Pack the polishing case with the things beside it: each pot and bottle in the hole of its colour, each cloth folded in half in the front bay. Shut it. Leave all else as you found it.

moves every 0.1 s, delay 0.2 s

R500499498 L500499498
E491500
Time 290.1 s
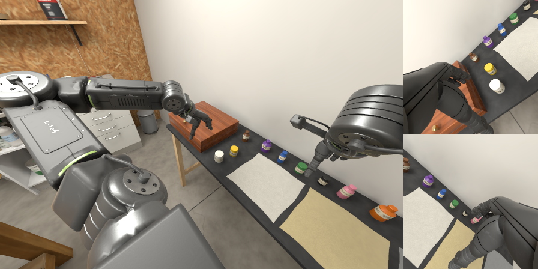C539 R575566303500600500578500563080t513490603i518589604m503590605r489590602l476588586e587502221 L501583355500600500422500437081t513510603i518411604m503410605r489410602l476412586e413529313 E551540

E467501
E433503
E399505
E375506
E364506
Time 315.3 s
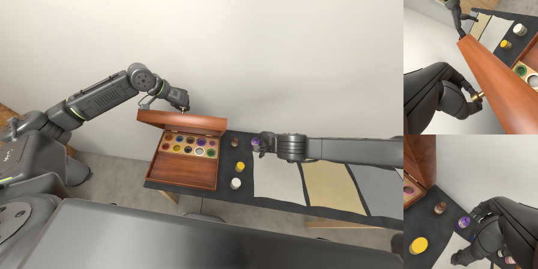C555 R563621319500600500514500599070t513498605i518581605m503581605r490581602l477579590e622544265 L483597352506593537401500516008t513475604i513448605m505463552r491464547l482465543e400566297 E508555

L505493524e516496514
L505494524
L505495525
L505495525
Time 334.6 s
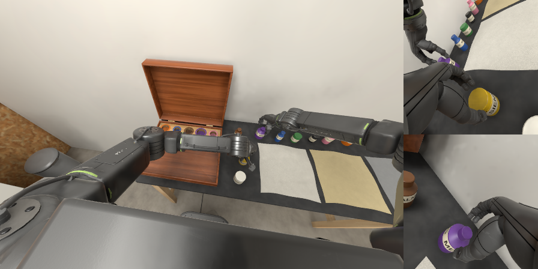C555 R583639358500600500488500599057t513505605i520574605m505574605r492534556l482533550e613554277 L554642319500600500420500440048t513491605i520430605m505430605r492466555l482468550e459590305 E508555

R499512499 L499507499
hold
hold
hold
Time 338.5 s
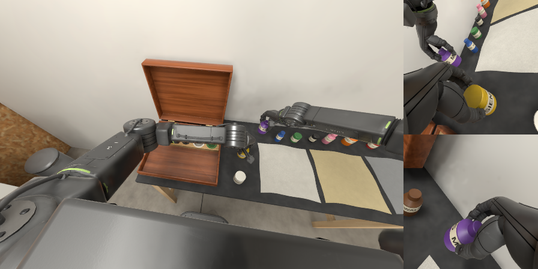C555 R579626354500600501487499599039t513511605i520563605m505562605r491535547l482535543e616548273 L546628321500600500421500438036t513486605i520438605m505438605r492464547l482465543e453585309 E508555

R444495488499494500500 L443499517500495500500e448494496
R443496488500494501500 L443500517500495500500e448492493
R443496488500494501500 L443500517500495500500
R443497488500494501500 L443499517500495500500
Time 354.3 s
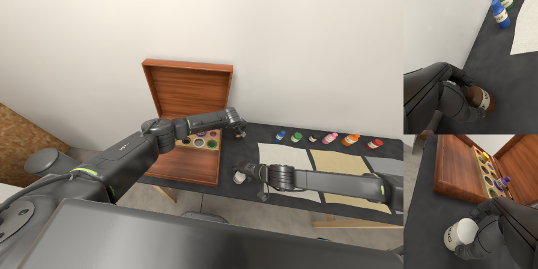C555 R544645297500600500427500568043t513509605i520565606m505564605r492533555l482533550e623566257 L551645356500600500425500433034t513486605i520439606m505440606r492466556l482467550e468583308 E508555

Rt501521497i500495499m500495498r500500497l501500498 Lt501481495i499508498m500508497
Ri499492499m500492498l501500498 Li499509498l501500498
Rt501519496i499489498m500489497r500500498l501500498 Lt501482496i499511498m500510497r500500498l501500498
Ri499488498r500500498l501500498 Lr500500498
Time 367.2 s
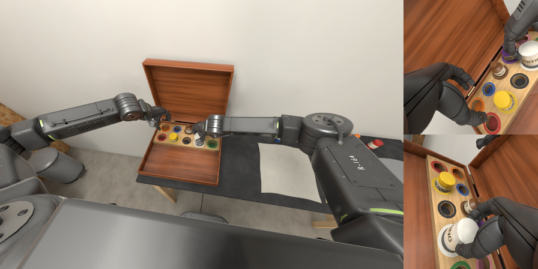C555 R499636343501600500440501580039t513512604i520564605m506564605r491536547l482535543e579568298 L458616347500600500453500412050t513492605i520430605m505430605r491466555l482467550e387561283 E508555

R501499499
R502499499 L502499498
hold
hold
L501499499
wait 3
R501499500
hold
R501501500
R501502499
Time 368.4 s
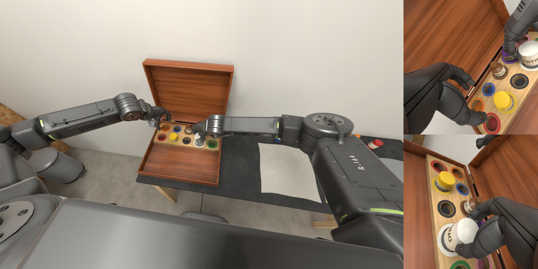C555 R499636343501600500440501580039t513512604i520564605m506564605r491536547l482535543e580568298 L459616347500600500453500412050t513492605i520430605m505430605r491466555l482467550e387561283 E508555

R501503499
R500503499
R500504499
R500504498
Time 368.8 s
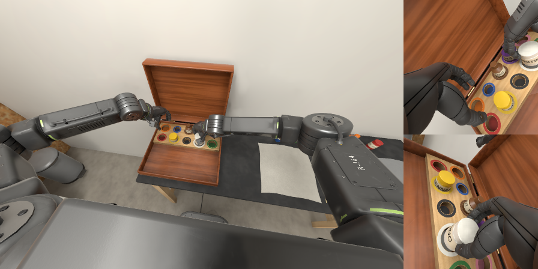C555 R499637343501600500440501580039t513512604i520564605m506564605r491536547l482535543e579568298 L459616347500600500453500412050t513492605i520430605m505430605r491466555l482467550e387561283 E508555

R501503498
R501503498
R501503499
R501504499
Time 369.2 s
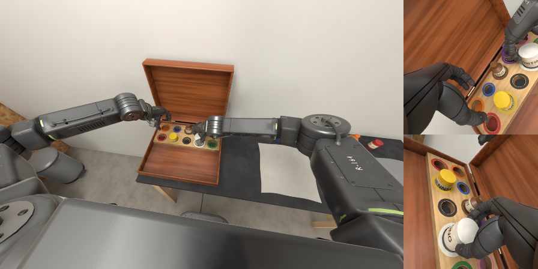C555 R499638343501600500440501580039t513512604i520564605m506564605r491536547l482535543e579569297 L459616347500600500453500412050t513492605i520430605m505430605r491466555l482467550e387561283 E508555

R501505499
R501505499
R501505499
R501505499
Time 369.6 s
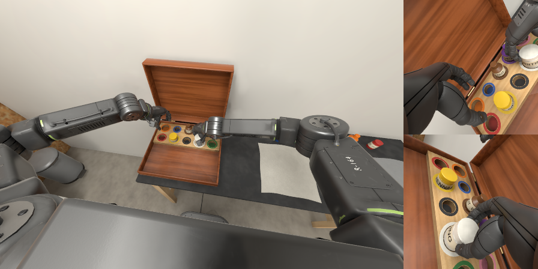C555 R499639343501600500440501580039t513512604i520564605m506564605r491536547l482535543e579570297 L459616347500600500453500412050t513492605i520430605m505430605r491466555l482467550e387561283 E508555

R501505498
R501504498
R501503499
R501502499
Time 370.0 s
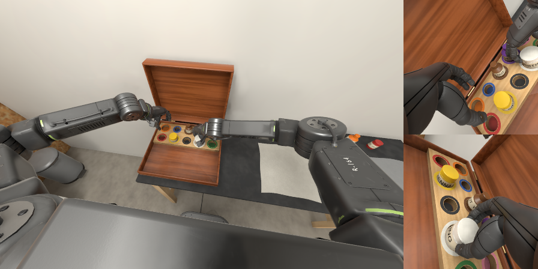C555 R499641343501600500440501580039t513512604i520564605m506564605r491536547l482535543e578571297 L459616347500600500453500412050t513492605i520430605m505430605r491466555l482467550e387561283 E508555

R501502499
R501502499
R501502499
hold
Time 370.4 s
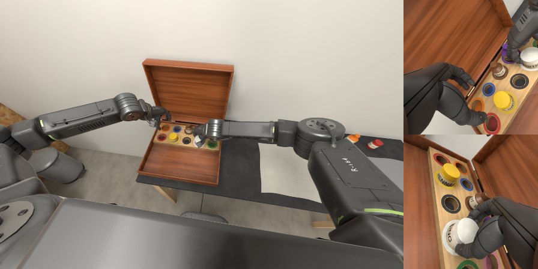C555 R499642343501600500440501580039t513512604i520564605m506564605r491536547l482535543e578572297 L459616347500600500453500412050t513492605i520430605m505430605r491466555l482467550e387561283 E508555

R500501499
R500501498
hold
R501500498
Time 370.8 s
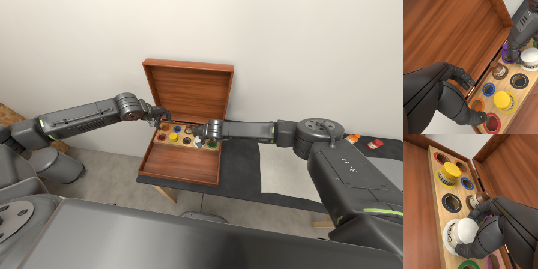C555 R499643343501600500440501580039t513512604i520564605m506564605r491536547l482535543e578572297 L459616347500600500453500412050t513492605i520430605m505430605r491466555l482467550e387561283 E508555

hold
R501500499
hold
hold
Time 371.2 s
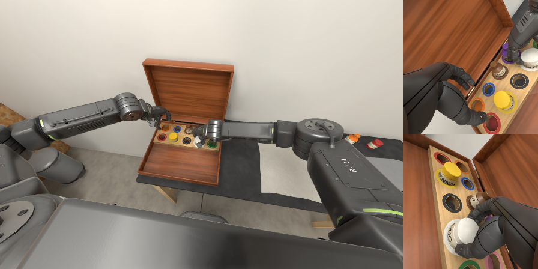C555 R499643343501600500440500580040t513511604i520564605m506563605r491536547l482535543e578572297 L459616347500600500453500412050t513492605i520430605m505430605r491466555l482467550e387562283 E508555

Rt500510499i500495499m500495499
Rt500501500i500500501m500500501
Rt500499500i500501500m500501500
Rt500499500i500502500m500502500
Rt500499500i500502500m500502500
Rt500498500i500503500m500503500
Rt500493500i500508500m500509500r500500501l500500501
Rt500495500r500498505l500498504
Rl500499503
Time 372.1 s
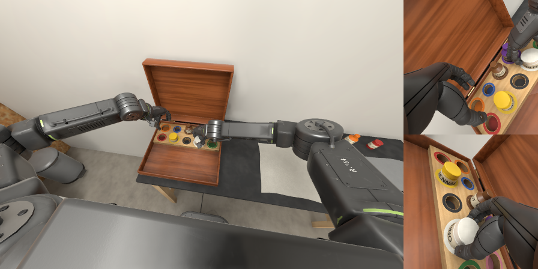C555 R499644343501600500440501580045t513509604i520567606m506567605r491536547l482535543e578572297 L459616347500600500453500412050t513492605i520430605m505430605r491466555l482467550e387562283 E508555

Rr500499502
Rr500500502l500500501
Rl501500502
Rr500499502
Rr500500502
Rl500500501
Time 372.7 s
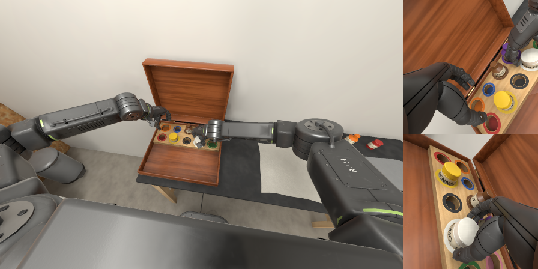C555 R499644343501600500440501580058t513504604i520574606m506575605r491534553l482533548e578572297 L459616347500600500453500412050t513492605i520430605m505430605r491466555l482467550e387561283 E508555

Rl500500501
Rr500500501
R501496499t500503500m500499500l500499501 Lt500501500i500499500m500499500
R501490499t500508500i500498500m500496500r500500499l501499500
R501478499t500502500i499500500m500499500r500500501l501500501
R501462499t500498500i500499500
R506451498500501500500r500500501 L502499499
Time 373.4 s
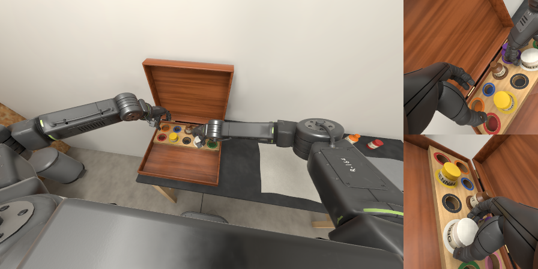C555 R499643343501600500440501580054t513507604i520574606m506573605r491534555l482533550e578572297 L459616347500600500453500412051t513492605i520429605m505429605r491466555l482467550e387562283 E508555

R515447497500504500500 L504499499501499500500
R528454496500507500500 L509499499
R542467495500511500500 L515499499
R553479495500515500500 L520499499500498501500
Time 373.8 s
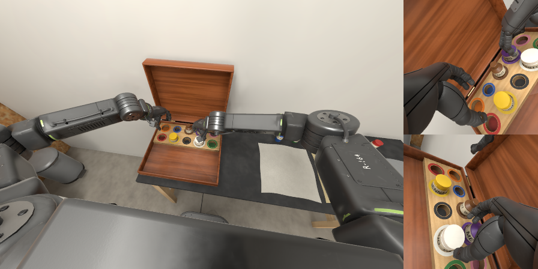C555 R500630343501600500441500581055t513505604i520573606m506573605r491534556l482533550e582565298 L459616347500600500453500412051t513492605i520429605m505429605r491466555l482467550e387562283 E508555

R559486494500517501500 L522499500
R561489494500517501500 L523499500500497500500e514504517
R561490494500517500500 L523499500e514505516
R561490494500517500500 L523499500500498500500
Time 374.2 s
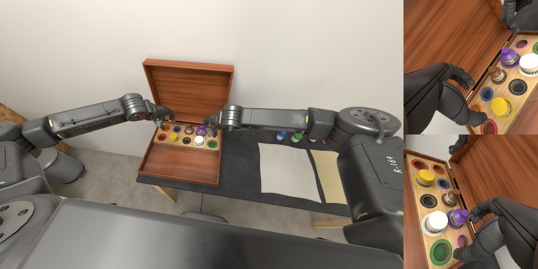C555 R514621342500600500453500588055t513505604i520573606m506573605r492534556l482533550e594560293 L464616347500600500454500411051t513492605i520429605m505429605r491466555l482467550e390564286 E508555

R561490494500518500500 L523499500501498500500
R559491494500517500500 L522499500
R555492494500516500500 L523499500501498500500
R545493495500513499500 L523499500500498500500
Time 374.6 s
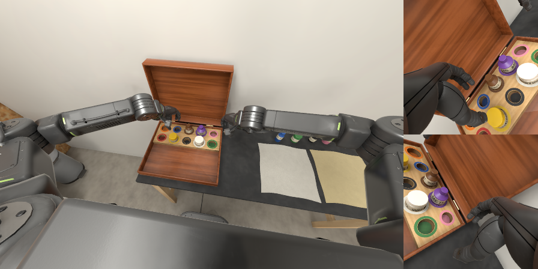C555 R533618341499600500470499595055t513505604i520573606m506573605r492534556l482533550e606558284 L471616348500600500456500410051t513492605i520429605m505429605r491466555l482467550e394565291 E508555

R533495496500510500500 L523499500500497500500
R521496497 L521499500
R511498498 L519500500500498500500
L516499500
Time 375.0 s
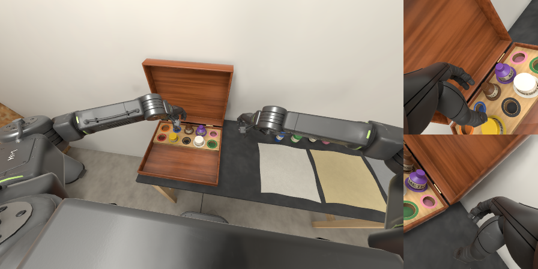C555 R548616339499600501485499599055t513505604i520573606m506573605r492534556l482533550e614556276 L477616348500600500458500409051t513492605i520429605m505429605r491466555l482467550e398568295 E508555

L512499499500499500500
L508499499
hold
hold
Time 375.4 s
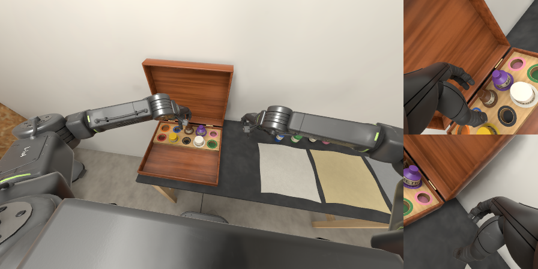C555 R551616339499600501487499599055t513505604i520573606m506573605r492534556l482533550e616556274 L483616349500600500460500408051t513492605i520429605m505429605r491466555l482467550e403570299 E508555

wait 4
R499499499 L499500499
L498500499
hold
hold
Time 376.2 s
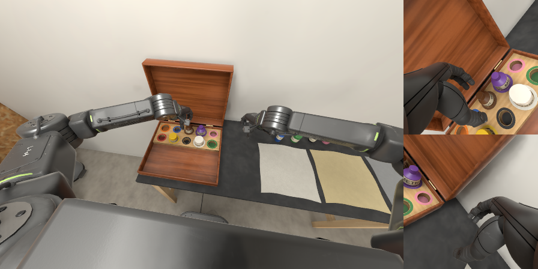C555 R551616339499600500487499599055t513505604i520573606m506573605r492534556l482533550e616556274 L484616349500600500460500408051t513492605i520429605m505429605r491466555l482467550e404570299 E508555

hold
hold
R500500499 B500498500
B500493500
B500485500
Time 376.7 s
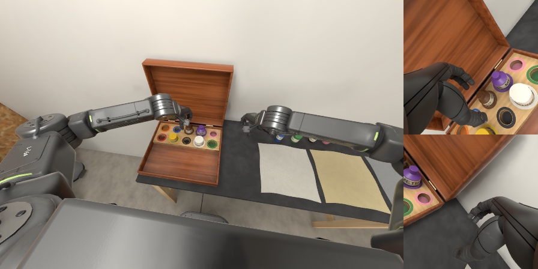C555 R551616339499600501487499599055t513505604i520573606m506573605r492534556l482533550e616556274 L484616349500600500460500408051t513492605i520429605m505429605r491466555l482467550e403570299 E508555

B500476500
B500467500
B500460500
B500453500
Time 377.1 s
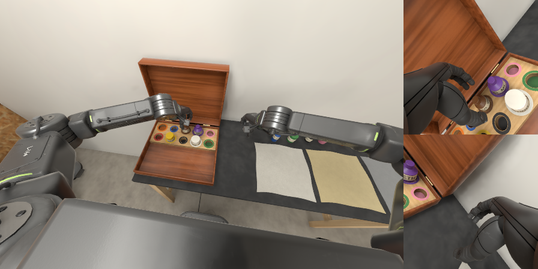C555 R551616339500600500487500599055t513505604i520573606m506573605r492534556l482533550e616556274 L484616349500600500460500408051t513492605i520429605m505429605r491466555l482467550e403570299 E508555

B500447499
B500442499
B500438500
B500434500
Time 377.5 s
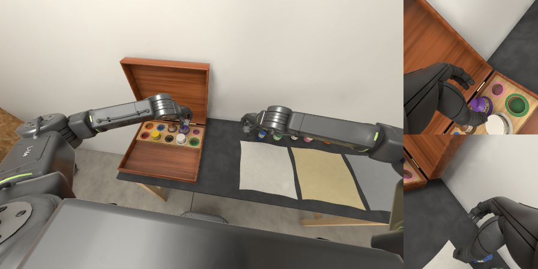C555 R551616339500600500487499599055t513505604i520573606m506573605r492534556l482533550e613556274 L484616349500600500460500408051t513492605i520429605m505429605r491466555l482467550e401570299 E508555

B500431500
B500429499
B500428500
B500429500
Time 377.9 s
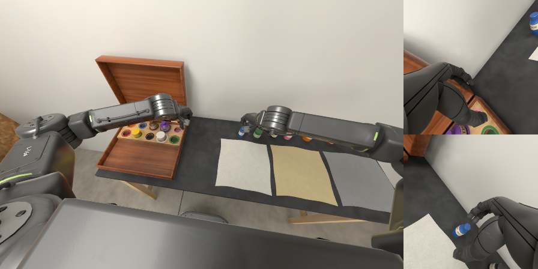C555 R551616339499600500487499599055t513505604i520573606m506573605r492534556l482533550e612556274 L484616349500600500460500408051t513492605i520429605m505429605r491466555l482467550e400570299 E508555

B501431500
R499499499 B501433499
B500437499
B500441500
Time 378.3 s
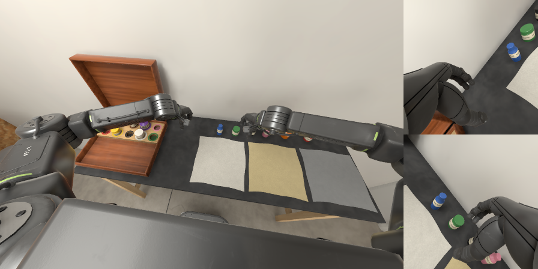C555 R550616339499600501487499599055t513505604i520573606m506573605r492534556l482533550e612556275 L483616349500600500460500408051t513492605i520429605m505429605r491466555l482467550e399570300 E508555

B500447500
B500453500
B500460500
B500467500
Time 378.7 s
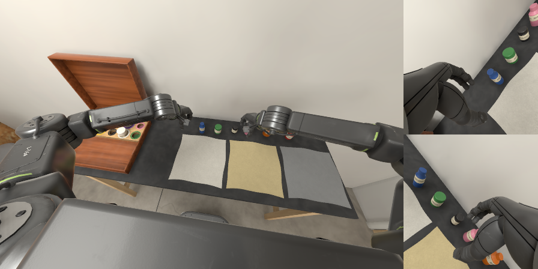C555 R550616339499600501487499599055t513505604i520573606m506573605r492534556l482533550e612556275 L483616349500600500460500408051t513492605i520429605m505429605r491466555l482467550e400570299 E508555

B500475500
B500483500
B500491500
hold
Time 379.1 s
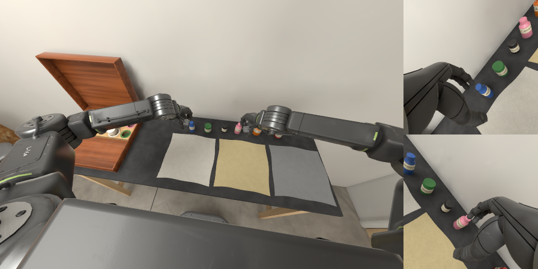C555 R550616339499600501487499599055t513505604i520573606m506573605r492534556l482533550e614556274 L483616349500600500460500408051t513492605i520429605m505429605r491466555l482467550e401570299 E508555

hold
hold
hold
hold
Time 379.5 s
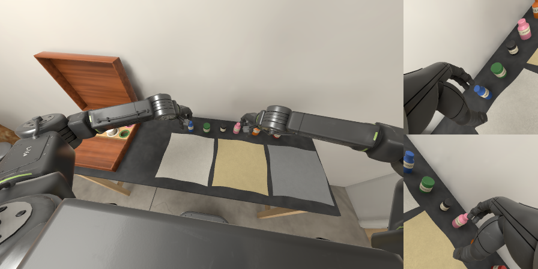C555 R551616339499600501487499599055t513505604i520573606m506573605r492534556l482533550e616556274 L484616349500600500460500408051t513492605i520429605m505429605r491466555l482467550e403570299 E508555

R501501503t500501500m500499500 L501501502t500499500i500501500m500501500
R501503508t500504500i500499500m500498500r500500499 L501504506
R501508519t500509500i500497500m500496500r500500498l500500498 L502509515
R502512528t499500500i500499500m499500500r500500499l500499500 L503513523
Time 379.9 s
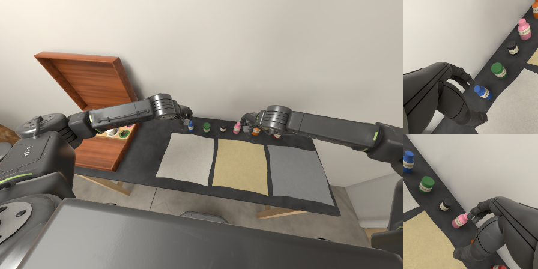C555 R550616340499600501487499599055t513505604i520573606m506573605r492534556l482533550e615556274 L483616349500600500460500408050t513492605i520429605m505429605r491466555l482467550e403570299 E508555

R502515535t500497500m500501500r500500501 L504516529
R503516538i500501500r500500501l500500501 L504518531
R502517539t500498500m500501500 L504519531
R502517538 L504520530
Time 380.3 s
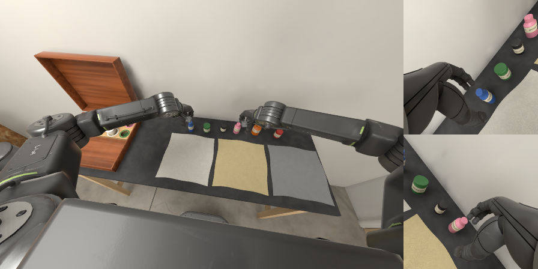C555 R551620348499600500487500599052t513507605i520572606m505572605r492533555l482532550e613557278 L485620356500600500460500408050t513492605i520430605m505430605r491466555l482467550e406572301 E508555

R502519536 L504523526
R502523533500501499500 L503527521
R502530524 L502532513
R501535515 L501534506
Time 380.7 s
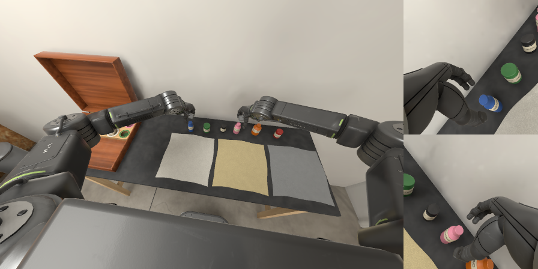C555 R552626360499600500487500599053t513506605i520572606m505572605r492533556l482533550e606560283 L486627365500600500460500408050t513492605i520430605m505430605r491466555l482467550e412574303 E508555

R501536506501500500500 L500533502e510512500
R500534501 L500530499
R500529499 L499524499
R500523499 L499520498500499500500
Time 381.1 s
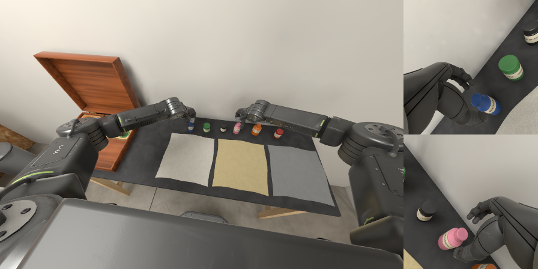C555 R552636365500600499488501599053t513506605i520572606m505572605r492533556l482533550e600565287 L486637368500600500460500408050t513492605i520430605m505430605r491466555l482467550e416578303 E508555

R500516499 L500514499
R500510499 L500509499
R500506498 L500504499
L500502499
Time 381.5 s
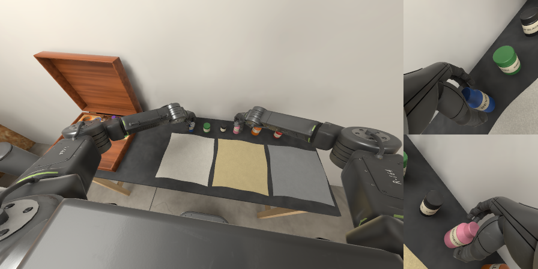C555 R552644366500600500488500599053t513506605i520572606m505572605r492533556l482533550e598569287 L486644368500600500461500408050t513492605i520430605m505430605r491466555l482467550e417581303 E508555

hold
R500499499
hold
hold
hold
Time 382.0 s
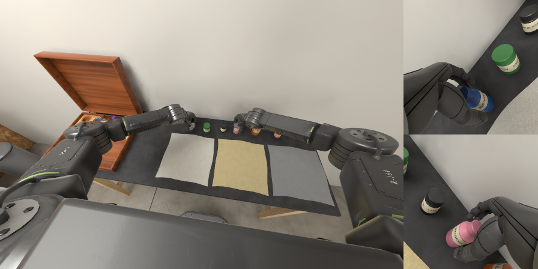C555 R552645365500600500488500599053t513506605i520572606m505572605r492533556l482533550e598570287 L486645368500600500461500408050t513492605i520430605m505430605r491466555l482467550e418582303 E508555

Rt500503500i500498500m500497500 Lt500497500i500503500m500503500
R499499499t500505500i500496500m500495500 L499499499t500495500i500505500m500505500
Rm500495500 Li500505500m500505500
Rt500504500i500496500m500495500 L499498499t500496500i500505500m500505500
R499499499t500504500i500495500m500495500 Lt500496500i500505500m500505500
Rt500504500i500495500m500495500 Lt500496500i500505500m500505500
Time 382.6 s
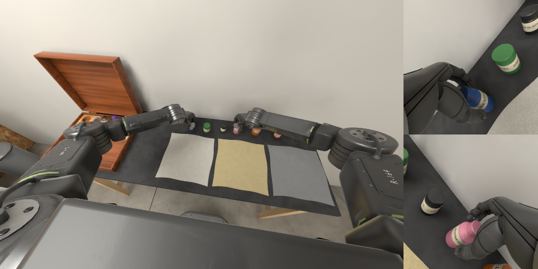C555 R552645366500600500488500599045t513510605i520568606m505568605r492533556l482533550e598570287 L486645368500600500461500408040t513487605i520435605m505434605r491466555l482467550e418582303 E508555

Rt500504500i500495500m500495500 Lt500496500i500505500m500505500
Rt500504500i500494500m500495500 Lt500496500i500505500m500505500
Rt500504500i500494500m500495500 Lt500496500i500505500m500505500
Rt500504500i500494500m500495500 Lt500495500i500506500m500505500
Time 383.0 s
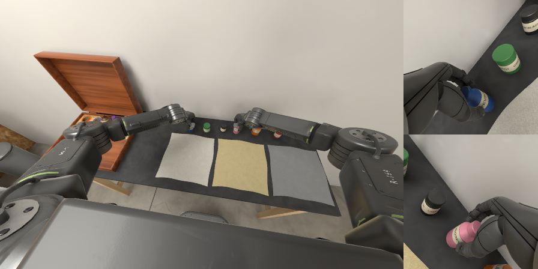C555 R552645366500600500488500599034t513515605i520562606m505561605r492533556l482533550e597570287 L486644368500600500461500408030t513483605i520441605m505441605r491466555l482467550e418581303 E508555

Rt499500500i500499500m500495500 Lt500500499i500501500m500505500
Rt500505499i499497499m500498499 Lt500496499i500503499m500501499
Rt501513497i499494498m500496498r500501498l500500498 Lt501488497i499506498m500503498r500500499l501500499
Rt502520495i499491498m500494497r500500497 Lt501481496i499508498m500506497r500500497l501500498
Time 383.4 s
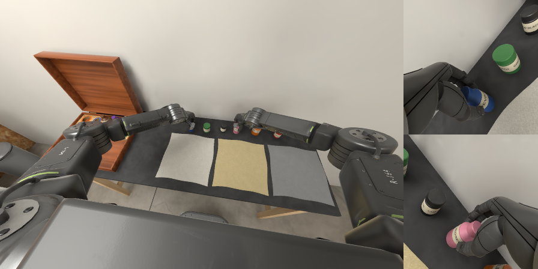C555 R552645366500600500488500599030t512515605i520558606m505557606r492533556l482533550e597570287 L486644368500600500461500408026t513483605i520444606m505445606r491466555l482467550e418581303 E508555

R500498498t502519495i499491498m500492497l501500498 Lt502480495i498509497m500508497
R500493498t501519496i499489498m500491497r500500498l501501498 L499495498i498510497l501500498
R500486498i499489497r500500498 L499489498r500500498l501500498
R499471497r500500498l500500498 L499477497r500500498
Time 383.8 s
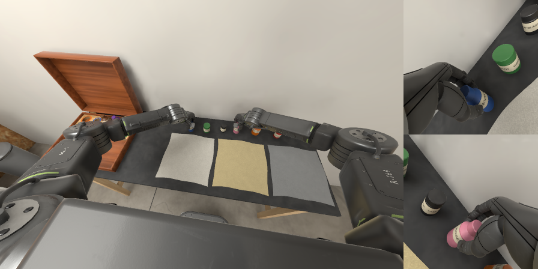C555 R552645365500600500488500599027t513518604i520558606m505557605r492534553l482533548e597570287 L486644368500600500461500408023t512480604i520444605m505445605r492466553l482467548e418581303 E508555

R498457496t502519495r500500498l500500498 L500466496501501500500r500500498l500500498
R496447493500499499500 L499458495
R492445489500498499500r500500498l500500498 L498456493500502500500r500500498l500500498
R482452481500496499500 L495457488500505500500e484478500
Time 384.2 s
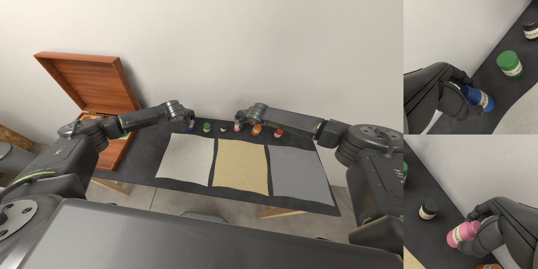C555 R552636365500600500488500599027t512518605i521557605m506557605r492534550l482534546e600566287 L486638368500600500461500408023t512480604i520444605m505445605r492467551l483467545e416579303 E508555

R473463473500494500500 L491461482500508500500
R465476466500492500500t503519495r500501499l500501499 L487468475500512500500
R461485462499491500500 L483476470500515500500r500499499l500499499
R460491462499491500500 L483482470499515500500
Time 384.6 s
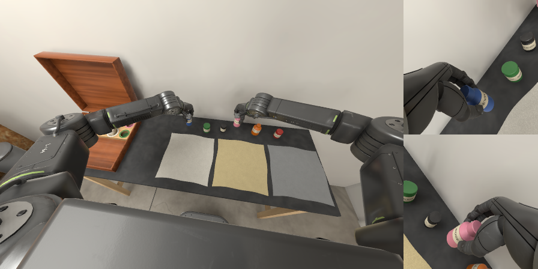C555 R546622359501600501484500599026t512518605i521557605m506557605r492534549l482534544e603559286 L484625364500600501456501410023t512480604i520444605m505445605r492467549l482467544e411574303 E508555

R463494466499491500500 L484487472499514500500
R472496473500493500500r500501499l500501499 L488491478499511500500
R481497481500495500500 L491495484500508500500r500499499l500499500
R489498489 L496497490500505500500
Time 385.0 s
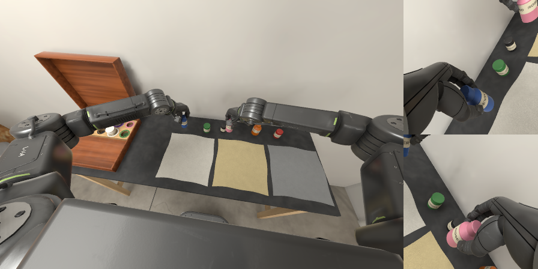C555 R535619349501600500474500597026t513518605i521557605m506557605r492535548l482535543e604558286 L479620356500600501443500418023t513480604i520444605m505445605r492466548l482466543e402569298 E508555

R495499494
hold
hold
L500499499r499499499l500499500
